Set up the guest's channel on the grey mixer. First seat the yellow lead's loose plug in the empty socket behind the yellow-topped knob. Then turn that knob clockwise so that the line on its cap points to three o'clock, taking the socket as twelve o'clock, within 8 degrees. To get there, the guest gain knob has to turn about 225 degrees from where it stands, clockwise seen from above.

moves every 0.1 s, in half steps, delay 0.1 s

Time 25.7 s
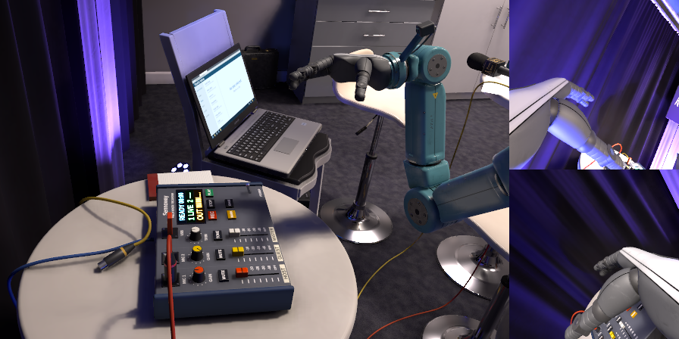C533 R537573430447513416416505554096t515488623i521606624m504606625e602634437 L564577285464513593587541528096t515512623i521394624m504394625e647637236

hold
Rm500498500
Ri498500500m500481499
Ri496500500m500456485
Ri495500500m501445462
Rm502460457
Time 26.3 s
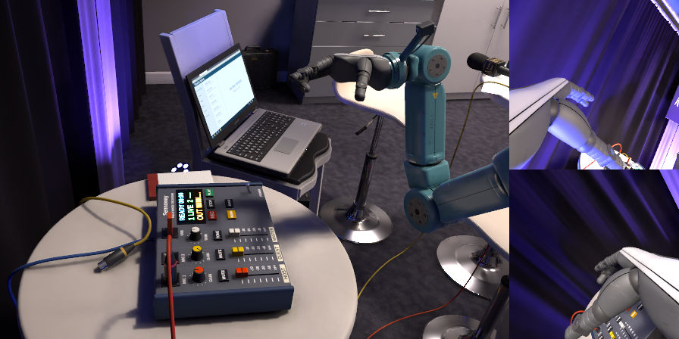C533 R537573430447513416416505554085t515488623i518605624m504571617e602634437 L564577285465513593587541528096t515512623i521394624m504394625e647637236

Ri498500500m502483470
hold
Rm500499494
Rm500500495
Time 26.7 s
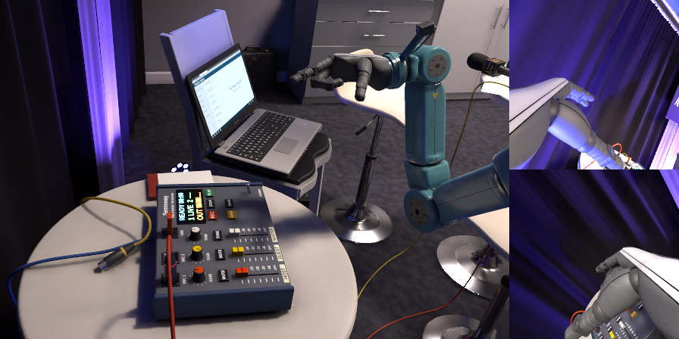C533 R537573430447513416416505554072t515488623i516605624m506543579e602634437 L564577285465513593587541528096t515512623i521394624m504394625e647637236

R500506500 L500506500
R497518499e515514506 L497518499e505508484
R497534499e521530512 L497534499e508520472
R497548499e520542508 L497550499e510532472
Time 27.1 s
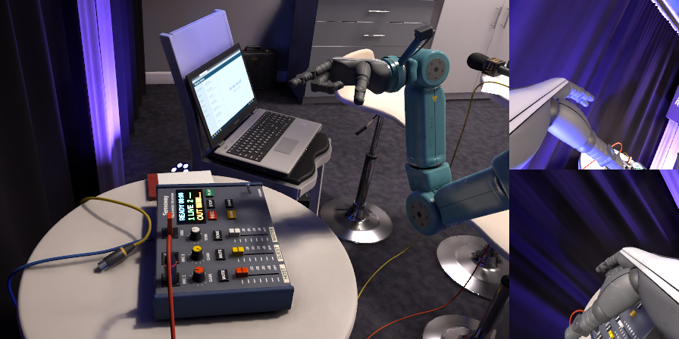C533 R537576430447513416416505554072t515488623i516605624m506544574e604635437 L563580285465513593587541528096t515512623i521394624m504394625e648638235

R497556499500500500500e516548499 L497558499e513536477
R500552500e512546498 L500554500e511538482
R500546500e508542499 L500546500e503536484
R500542500e505538503 L500540500e499536485
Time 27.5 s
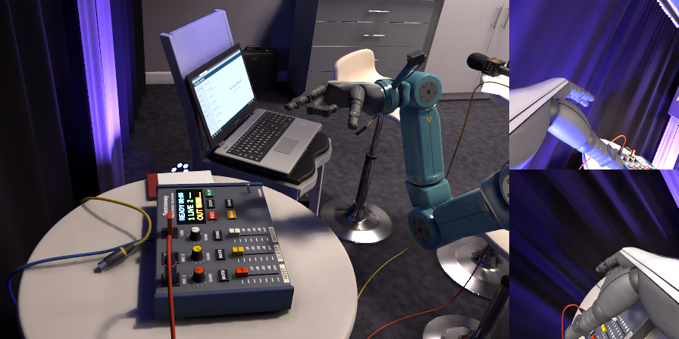C533 R537587429447513416416505554072t515488623i516605624m506544574e608645437 L563591285464513593587541528096t515512623i521394624m504394625e650645230

R500542500e504540501 L500542500e499536484
R502542499e503540501 L500542500e501536483
R503538501e503538503 L503536501e498534482
R503526501e501530508 L503524501e489528478
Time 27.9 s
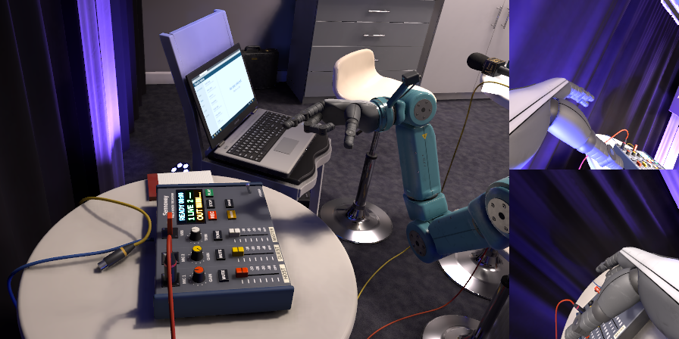C533 R537596429447513416416505554072t515488623i516605624m506544574e609654437 L563600285464513593587541528096t515512623i521394624m504394625e650653227

R503512501e501514508 Le497502472
Re501504504
R503498501
hold
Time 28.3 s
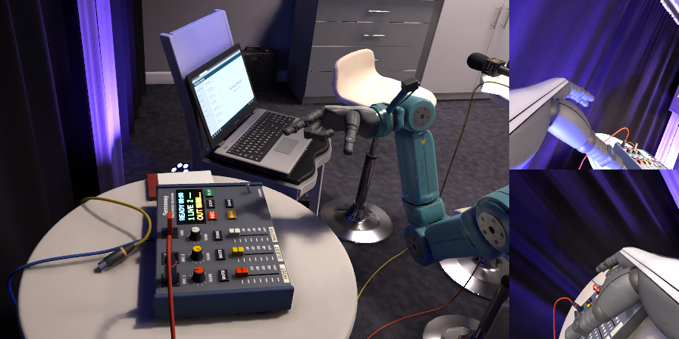C533 R537598430447513416416505554072t515488623i516605624m506544574e609657439 L564601285465513593587541527096t515512623i521394624m504394625e649655222

hold
hold
R476508504503500497500t500505501i500495501
R447514507509498495500t500511501i500489501
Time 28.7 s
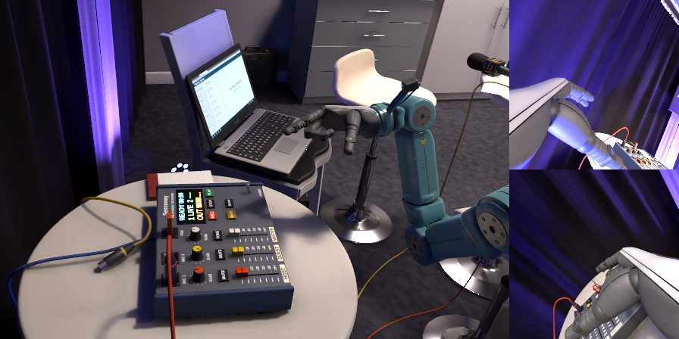C533 R537598430447514416416505554071t515488623i516605624m506544574e609657439 L563602285465513593587541527096t515512623i521394624m504394625e649655222

R424522506512498492500t500512501i500488501
R413526503515498489500t500513500i500487500
R405530500517498488500t500512500i500487500
R400532497517498488500t500513500i500487500
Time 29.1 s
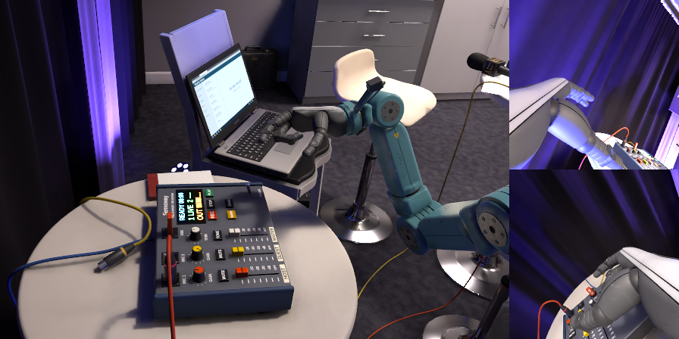C533 R521603431450525417415505553048t515503624i516589625m506544574e604653443 L563602285465513593587541528096t515512623i521394624m504394625e649655222

R401536493517498488500t500513500i500487500
R401538488519498487500t500511500i500488500
R403542486519498487500t500509500i500490500
R404544483518498486500t500509500i500496500
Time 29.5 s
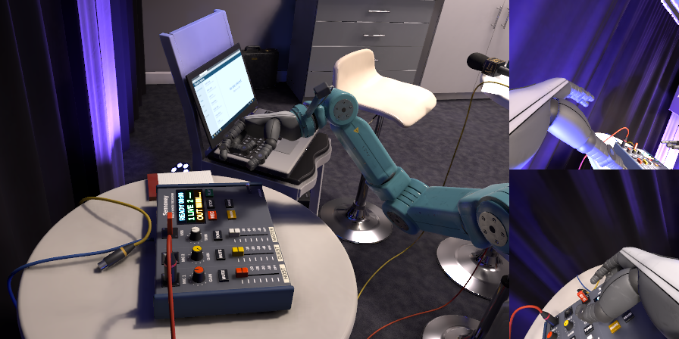C533 R501611429455540420414507551025t515518624i516573625m506543574e596644449 L563602285465513593587541528096t515512623i521394624m504394625e649655222

R408548482520498485500t500498500
R409552479521498487500t501507498i501490498m500500499
R411556479521498487500t500501500i499498500m500501500
R418556481520498485500t500506499i500496499m500500499
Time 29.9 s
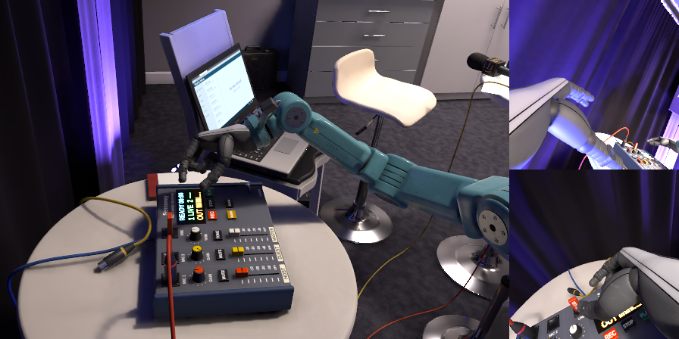C533 R481622425462555425414508550015t516524624i516565625m506543574e586632453 L563602285465513593587541528096t515512623i521394624m504394625e649655222

R439544486515500489500t501517496i502486496m500500498
R461528492511500494500t500499500i500501500m500500501 L502500499
R475520494507500496500t500506499i500495499m500500499
R475518494507500496500t499492502i498510502m500500501
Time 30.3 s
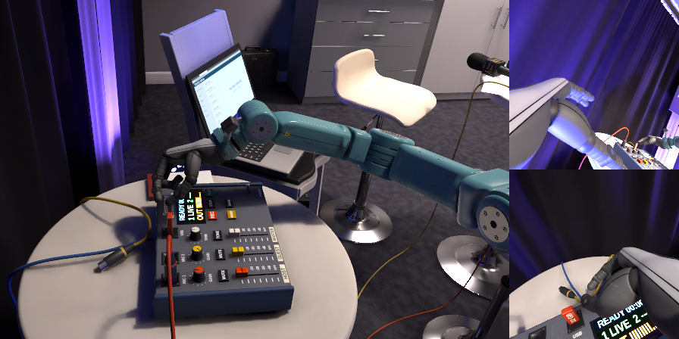C533 R470631423468565431414510550006t516531623i517560624m506544573e578617455 L564602285465513593587541528096t515512623i521394624m504394625e649655222

R475520495507500496500i499507502m500500501
R473522501507500496500
R470526497508498493500
R477522493
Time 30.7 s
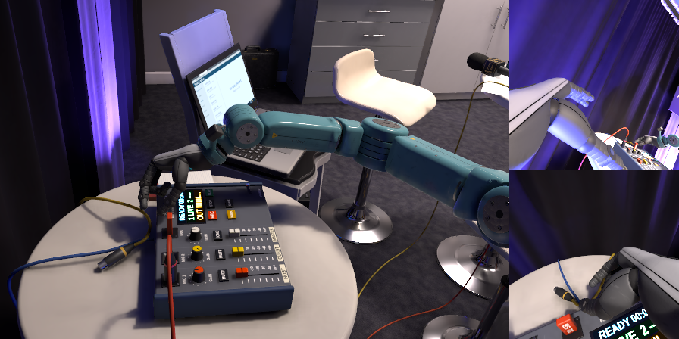C533 R465636423471570435414510550014t515526624i515567626m506544574e573611453 L564602285465513593587541528096t515512623i521394624m504394625e649655222

R490508495504500499500
R500500500
hold
hold
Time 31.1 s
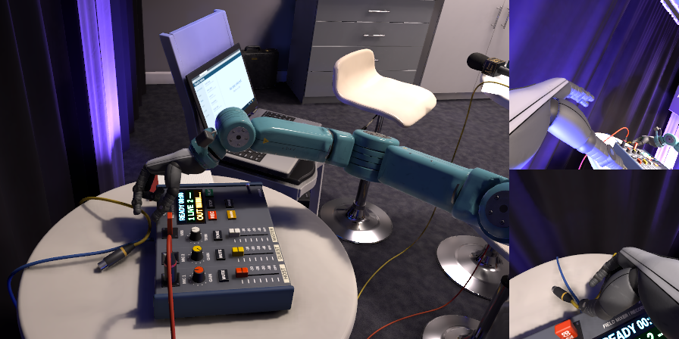C533 R463637422472572436414510550015t515526624i515568626m506544574e569616450 L564602285465513593587541528096t515512623i521394624m504394625e649655222

R487510485497500497500
R475520470492502496500
R465532457491502497500
R464536453492504496500
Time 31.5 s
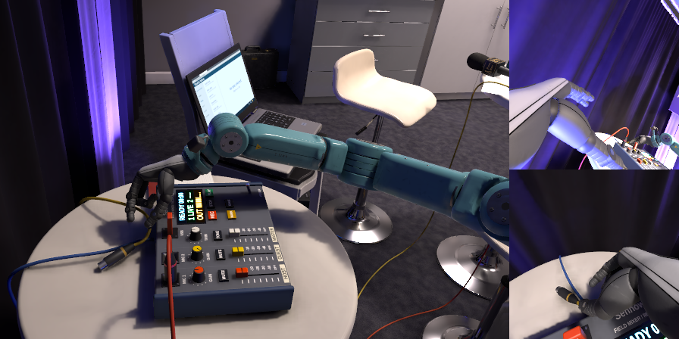C533 R460640418473570434414514550015t515526624i515568626m506544574e566619447 L564602285465513593587541528096t515512623i521394624m504394625e649655222

R471536457495502497500
R480536464497502499500
R488530477
R492522484
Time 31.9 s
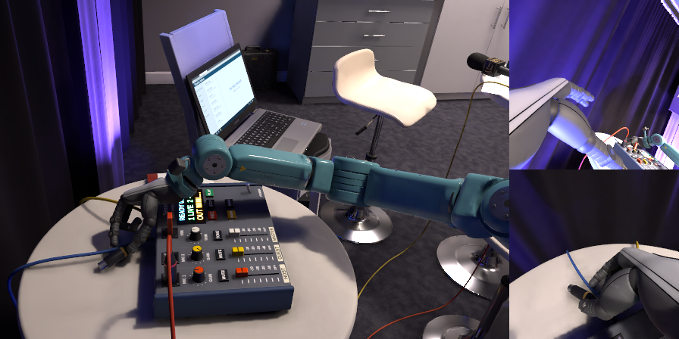C533 R454648410473568432415517551015t515526624i515568626m506544574e560625440 L564602285465513593587541527096t515512623i521394624m504394625e649655222

R497512490
R499506496
hold
hold
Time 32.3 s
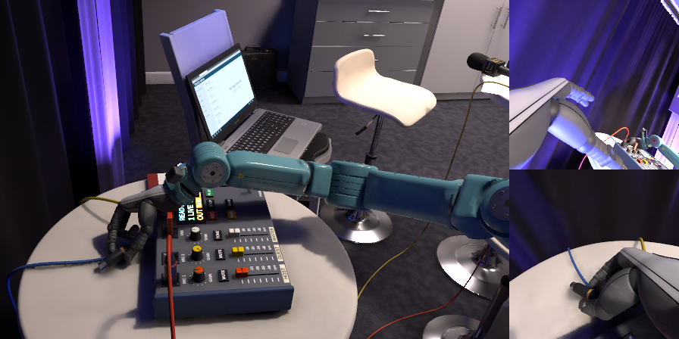C533 R454650408473568432416517551015t515526624i515567625m506544574e559626438 L564602285465513593587541527096t515512623i521394624m504394625e649655222

Rt500502500i499498500
Rt500505500i500495500
Ri500495500
Rt500504500i500494500
Rt500499500i501493500
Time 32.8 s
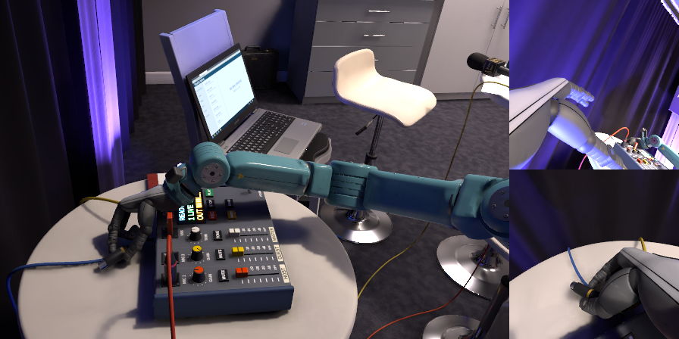C533 R453650408473568432415517551011t515528624i515565626m506544574e559626438 L564602285465513593587541527096t515512623i521394624m504394625e649655222

Rt500498500i501492499
Ri501491499
Ri501491499
Rt500505499i501494498
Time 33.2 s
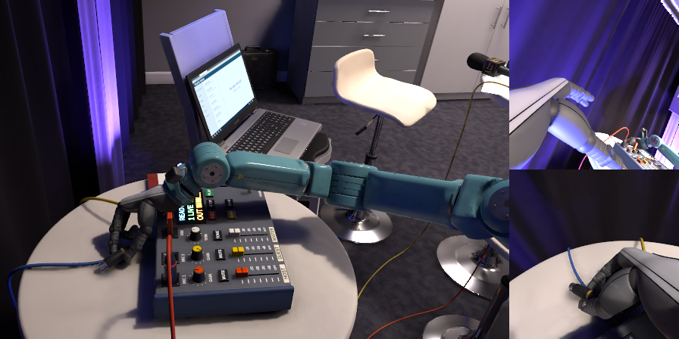C533 R453650408473568432415517551011t515526625i516561627m506544574e559626438 L564602285465513593587541527096t515512623i521394624m504394625e649655222

Rt501511498i502489496m500500498
Rt501516496i503484494m500500497
Rt501516496i503483494m500500497
Rm500500497
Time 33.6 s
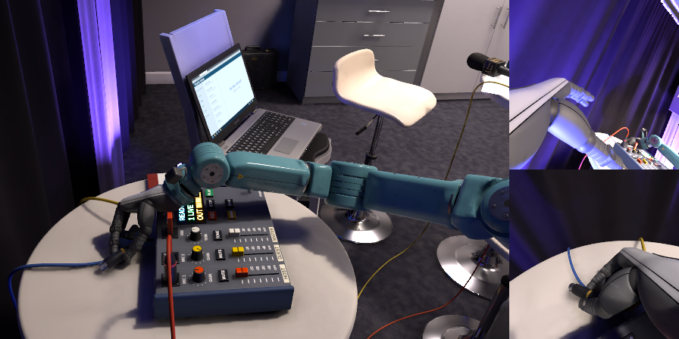C533 R453650408473568432415517551009t516528624i516559626m506544573e559626438 L564602285465513593587541527096t515512623i521394624m504394625e649655222

Rm500500497
Rm500500497
Rm500500497
hold
Ri501484494m500500497
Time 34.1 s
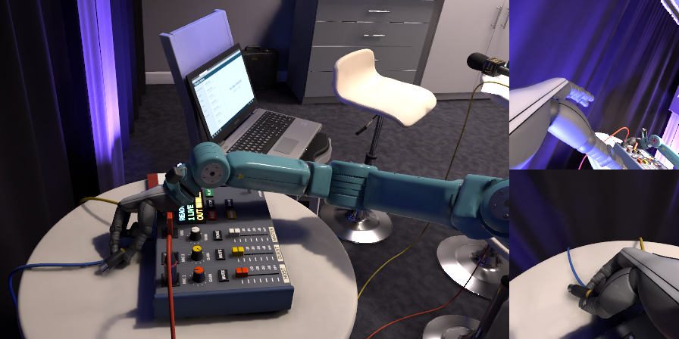C533 R453650408473568432416517551008t516528624i517558626m506544568e559626438 L564602285465513593587541527096t515512623i521394624m504394625e649655222

R500490500501500497500
R502470499504502492500m500500497
R504448494506506487500 L500500500
R511428488513510483500
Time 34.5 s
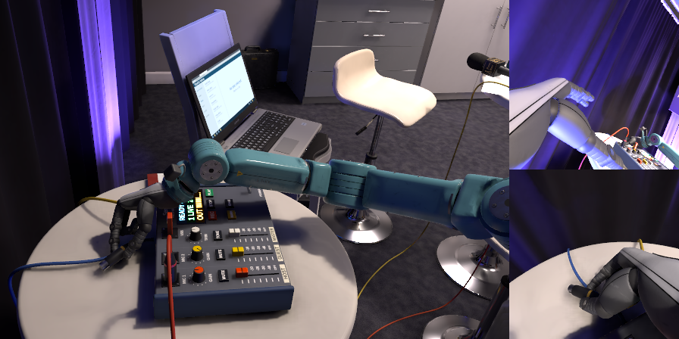C533 R453648408474570433416518551008t514528624i516558626m507544565e558625438 L563602285465513593587541527096t515512623i521394624m504394625e649655222

R517422480518514477500m500501498
R523424474520516472500
R528430470520516470500
R530434469522516470500
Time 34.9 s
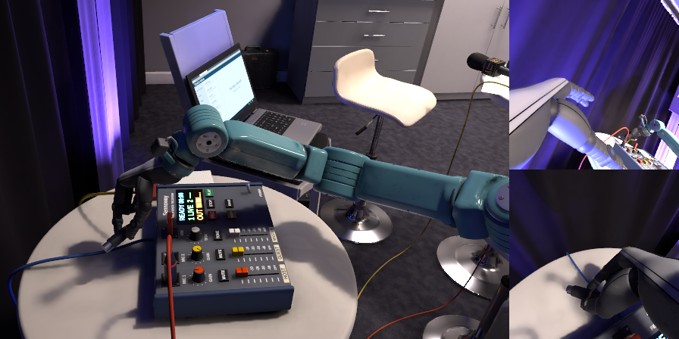C533 R457633405480580444425524561008t513529624i516558626m507545563e551617433 L563602285465513593587541527096t515512623i521394624m504394625e649655222

R530444469522516470500
R531454473522516470500
R533466479521516468500e472444452
R533476485521516468500e479438461
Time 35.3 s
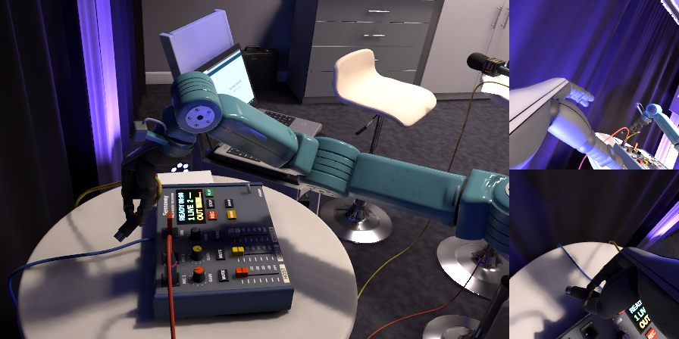C533 R464621399493591458439529573007t512529624i516558626m507545562e543607423 L563602285465513593587541528096t515512623i521394624m504394625e649655222

R533486491522516470500e485444467
R532500496522516472500e492450475
R532510500522516472500e498446482
R531516505522516470500e501440479
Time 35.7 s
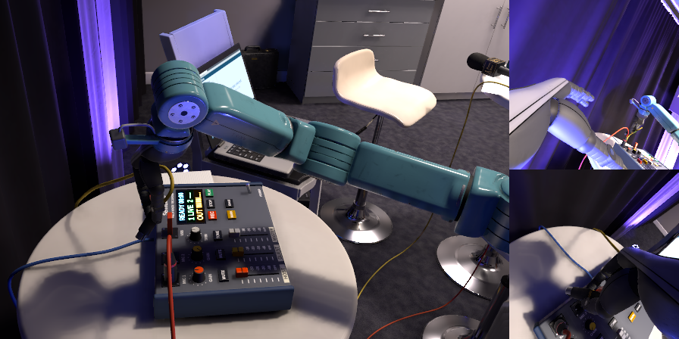C533 R471619397509596473454529584007t512529624i516558626m507545562e539596416 L563602285465513593587541528096t515512623i521394624m504394625e649655222

R527520506520516470500e495444466
R518526503520516472500e492462450
R511528503518512477500e487482447
R503526501513510483500e487498447
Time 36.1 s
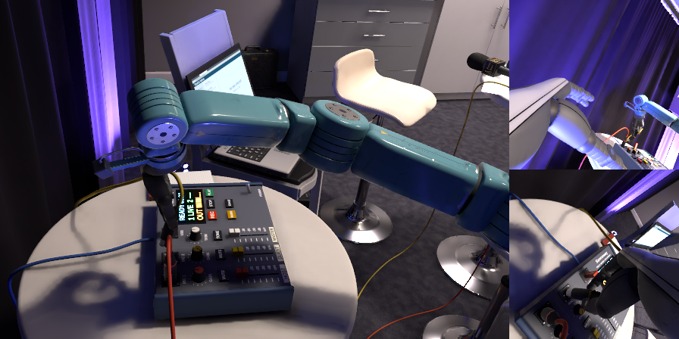C533 R477623399527595484470524592007t512529624i516558626m507545562e539585409 L564602285465513593587541527096t515512623i521394624m504394625e649655222

R500518500509506489500
R500510500
hold
hold
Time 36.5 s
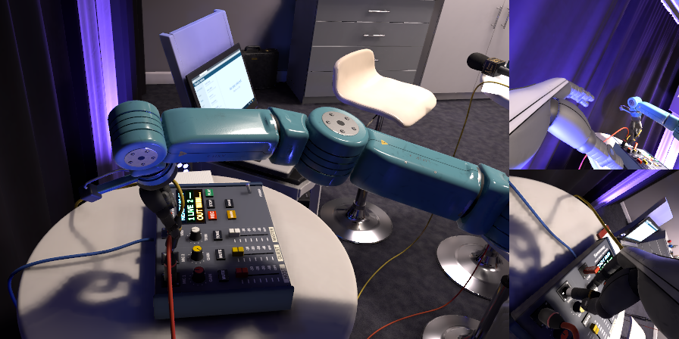C533 R478626399535593489476520595007t512529624i516558626m507545562e537585401 L563602285465513593587541528096t515512623i521394624m504394625e649655222

hold
hold
hold
R499502498506504498500
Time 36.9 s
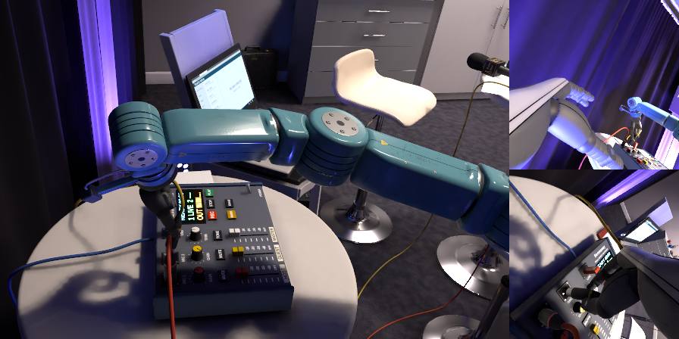C533 R478627399535593489476520595007t512529624i516558626m507545562e537585401 L563602285465513593587541527096t515512623i521394624m504394625e649655222

R499506496510506497500
R498510494511508496500
R498508494514510498500
R499508496512508498500
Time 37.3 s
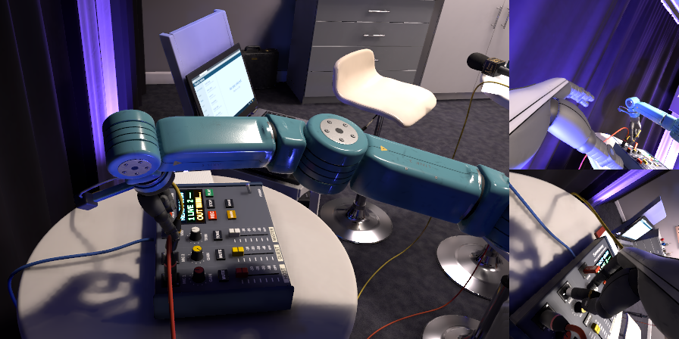C533 R478628398536593493480515597007t512529624i516558626m507545562e536586396 L563602285465513593587541528096t515512623i521394624m504394625e649655222

R499506496510506499500
R499502498
hold
hold
